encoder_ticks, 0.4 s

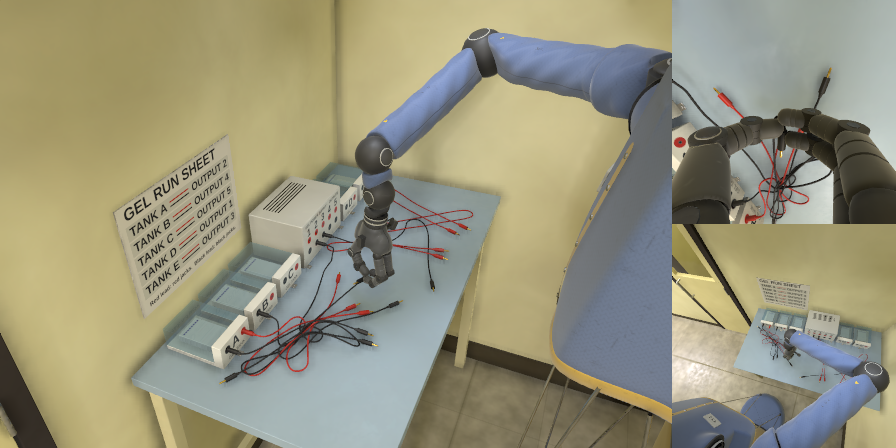R joints 84 39 -110 113 -67 -19 1, 655 -173 85, 9 2 -100, -94 33 -8, 0, tips 0 -12 159, 15 2 159, -15 12 160. Torso joints 904. Base. Camera 136 843 1016, 43 -71 -55, -86 -51 -2
3000,2495,796,3334,1287,1837,2058,0,0,-12,159,15,2,159,-15,12,160,904,0,0,2048

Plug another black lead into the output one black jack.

3003,2470,805,3329,1230,1828,2485,0,0,-7,156,15,1,158,-15,7,158,904,0,0,2048
